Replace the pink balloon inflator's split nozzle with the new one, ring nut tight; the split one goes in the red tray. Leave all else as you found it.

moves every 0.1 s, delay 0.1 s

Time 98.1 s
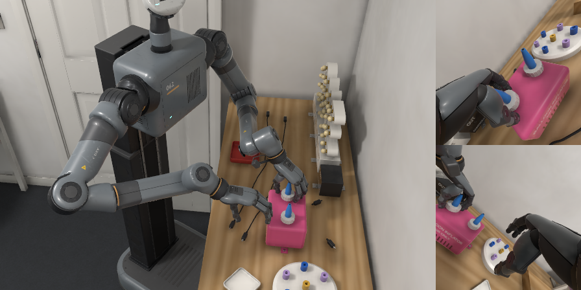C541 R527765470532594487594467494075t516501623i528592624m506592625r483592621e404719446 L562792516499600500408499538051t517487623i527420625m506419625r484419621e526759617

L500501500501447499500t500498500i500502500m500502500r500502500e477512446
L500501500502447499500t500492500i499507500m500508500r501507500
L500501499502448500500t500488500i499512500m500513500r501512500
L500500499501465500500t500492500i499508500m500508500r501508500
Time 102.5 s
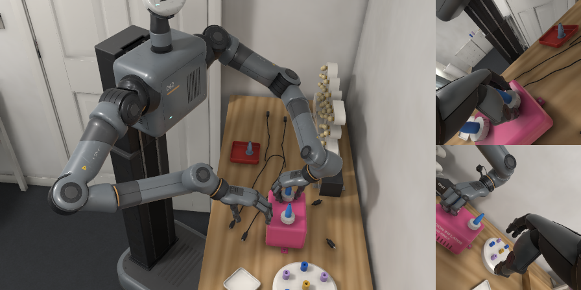C541 R527765469532594487594467494075t516501623i528592624m506592625r483592621e404719446 L562792514500600499597500476036t519480623i526425625m506428625r486432621e560726587

L500502502t501501500i500497500r500497500
Lt501501500i500497500m500498500r500496500
L500501501t501504500i500495500m500496500r499494500
L500498501501499500500t499510500i501491500m500489500r499488500
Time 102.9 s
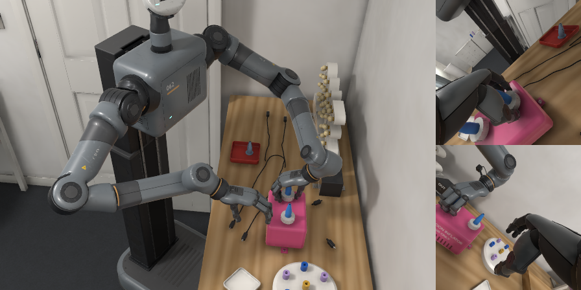C541 R527765470532594487594467495075t516501623i528592624m506592625r483592621e404719446 L562792515500600499597500476041t520482624i526422625m506426625r485429621e560726587

L500492501501498500500t497517500i501487500m500484500r499484500
L500483500500496500500t497513500r499486500
L500475500500493500500t498507500i500495500r499490500e507489510
L501470501500491500500t499501500
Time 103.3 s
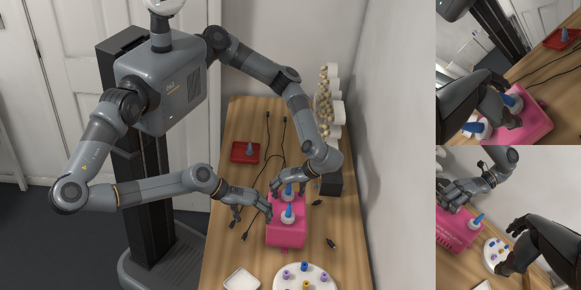C541 R527765470532594487594467495075t516501623i528592624m506592625r483592621e404719446 L562787515500600499598500480070t518497624i528409625m506411625r484413621e560725588

L501468501500491500500t499499500i500501500
L502472505499488500500
L504477510498484499500t500502500i500498500m500497500r500497499
L507483518497480498500t500508500i501492500m500492500r499491500
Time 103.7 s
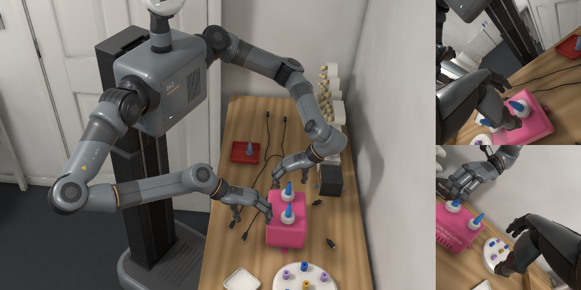C541 R527765469532594487594467494075t516501623i528592624m506592625r483592621e404719446 L563773516501600498600499498070t517497624i528410625m506410625r484410621e563721595

L510487524495475498500t500513499i501487499m500487500r499486500
L511490528493473498500t500514498i501487499m500486500r499486500
L511491529493472498500t500509498e489486558
L511492528494472497500
